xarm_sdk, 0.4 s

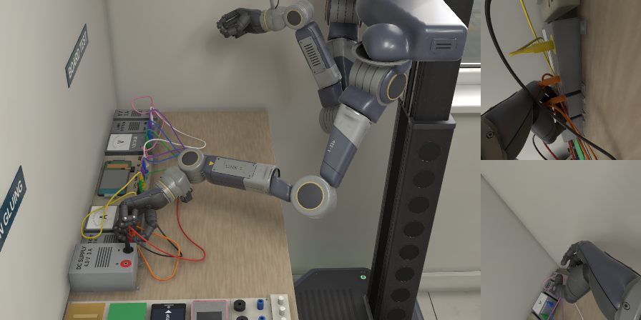R 434 -195 332, 89 19 -42, 21 -98 0, 10, tips 18 29 107, 18 65 108, 7 43 74, -10 40 66, -21 39 59. L 642 358 41, 18 85 -50, -98 21 1, 0, tips 15 -37 104, 19 -56 108, 6 -45 63, -10 -43 56, -22 -42 51. Base. Camera 432 1468 999, -3 -83 -55, -100 3 1
right.set_servo_cartesian([434.0, -195.1, 332.1, -179.9, -65.1, 12.1])
right.set_gripper_position(91)
right.move_thumb(17.7, 29.0, 106.6)
right.move_index(17.8, 65.3, 107.7)
right.move_middle(6.6, 43.2, 74.3)
right.move_ring(-9.7, 40.0, 66.2)
right.move_little(-21.4, 39.4, 59.3)
left.set_servo_cartesian([641.8, 358.3, 40.7, 179.4, 60.0, -102.5])
left.set_gripper_position(0)
left.move_thumb(14.9, -36.7, 104.4)
left.move_index(18.8, -56.1, 107.9)
left.move_middle(6.2, -44.6, 63.1)
left.move_ring(-9.9, -42.7, 56.0)
left.move_little(-21.7, -41.6, 51.1)
base.move(0.0, 0.0, 0.0)

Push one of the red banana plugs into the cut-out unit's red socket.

right.set_servo_cartesian([435.0, -194.2, 331.5, -180.0, -65.0, 12.1])
right.move_thumb(17.7, 28.7, 106.6)
right.move_index(17.8, 65.2, 107.7)
right.move_middle(6.6, 43.3, 74.4)
right.move_little(-21.2, 39.3, 58.6)
left.set_servo_cartesian([638.5, 341.2, 57.3, 178.0, 61.2, -103.6])
left.set_gripper_position(112)
left.move_thumb(17.2, -26.8, 108.0)
left.move_index(17.0, -66.6, 107.7)
left.move_middle(6.2, -44.0, 75.0)
left.move_ring(-9.9, -40.7, 64.0)
left.move_little(-21.4, -40.0, 56.7)
base.move(-0.1, 0.0, 0.0)
